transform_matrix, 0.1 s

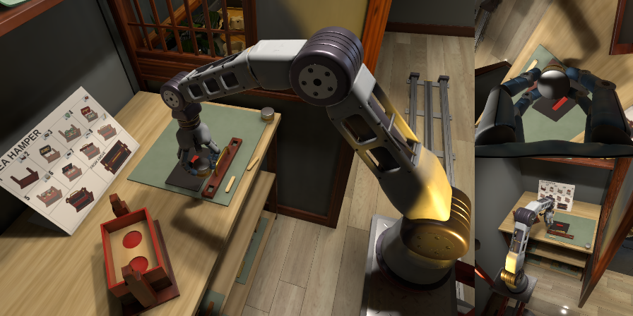R 912 -49 159, -7 8 -99, 75 66 0, 37, tips 19 -27 146, 18 26 146, -18 27 146, -18 -27 146. Base. Camera 514 485 856, 31 -61 -72, -93 -36 -10
matrix: -0.655 0.753 -0.067 0.912 0.749 0.658 0.075 -0.049 0.101 -0.001 -0.995 0.159; gripper: 0.037; thumb: 0.019 -0.027 0.146; index: 0.018 0.026 0.146; middle: -0.018 0.027 0.146; ring: -0.018 -0.027 0.146
base: 0.000 0.000 0.000

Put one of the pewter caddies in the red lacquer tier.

matrix: -0.661 0.747 -0.068 0.922 0.743 0.665 0.074 0.003 0.100 -0.001 -0.995 0.166; gripper: 0.023; thumb: 0.018 -0.019 0.144; index: 0.018 0.014 0.143; middle: -0.018 0.014 0.143; ring: -0.018 -0.015 0.142
